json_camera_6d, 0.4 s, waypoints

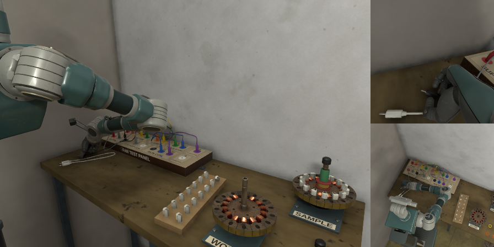R -487 152 1087, -47 87 15, -20 -27 94, 12, tips 18 27 107, 17 66 108, 7 43 74, -10 40 66, -21 39 60. Base. Camera 439, -3 -96 -28
{"arm": {"position": [-0.487, 0.152, 1.087], "rotation": [-0.862, -0.411, -0.296, -0.197, -0.267, 0.943], "gripper": 0.012, "thumb": [0.018, 0.027, 0.107], "index": [0.017, 0.066, 0.108], "middle": [0.007, 0.043, 0.074], "ring": [-0.010, 0.040, 0.066], "little": [-0.021, 0.039, 0.060]}, "base": [0.000, 0.000, 0.000]}

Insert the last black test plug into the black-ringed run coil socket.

{"arm": {"position": [-0.487, 0.162, 1.090], "rotation": [-0.862, -0.409, -0.299, -0.200, -0.268, 0.942], "gripper": 0.013, "thumb": [0.018, 0.027, 0.106], "index": [0.017, 0.066, 0.108], "middle": [0.006, 0.044, 0.074], "ring": [-0.010, 0.040, 0.065], "little": [-0.021, 0.039, 0.060]}, "base": [0.000, 0.000, 0.000]}
